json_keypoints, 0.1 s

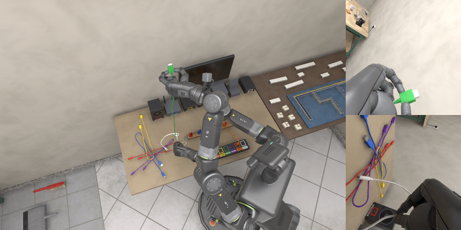R 509 -14 157, 62 -64 -45, 72 69 0, 0, tips 16 39 126, 17 53 126, 6 45 63, -10 43 56, -22 42 51. L 550 -47 784, 74 -66 -14, -66 -75 7, 8, tips 18 -30 107, 19 -61 109, 7 -45 63, -10 -43 56, -22 -42 51. Base. Camera 223 415 1461, 28 -39 -88, -85 -53 -4
{"right": {"points": [434.3, 63.3, 211.3, 501.4, -20.7, 157.0, 515.8, -6.8, 157.1], "thumb": [16.2, 38.9, 125.8], "index": [17.3, 52.8, 126.1], "middle": [6.3, 44.9, 62.7], "ring": [-10.0, 43.2, 55.8], "little": [-21.9, 41.9, 50.8]}, "left": {"points": [461.9, 32.7, 800.1, 541.2, -57.1, 784.5, 559.5, -36.2, 782.6], "thumb": [18.2, -30.1, 107.4], "index": [19.0, -61.2, 109.0], "middle": [6.7, -44.6, 63.1], "ring": [-10.3, -42.8, 55.7], "little": [-21.9, -41.7, 50.8]}, "base": [0.0, 0.0, 0.000]}

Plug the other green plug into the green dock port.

{"right": {"points": [427.7, 54.1, 182.6, 494.4, -30.2, 128.2, 509.2, -16.0, 128.2], "thumb": [17.2, 63.5, 115.7], "index": [20.2, 30.7, 116.5], "middle": [6.3, 44.4, 63.0], "ring": [-9.9, 42.8, 55.8], "little": [-21.4, 41.6, 51.0]}, "left": {"points": [454.7, 24.0, 801.0, 536.5, -62.9, 784.9, 549.6, -48.0, 783.5], "thumb": [19.1, -41.2, 101.7], "index": [20.7, -48.0, 100.9], "middle": [6.7, -44.7, 63.0], "ring": [-10.6, -42.3, 56.2], "little": [-21.5, -41.7, 50.8]}, "base": [0.0, 0.3, 0.000]}
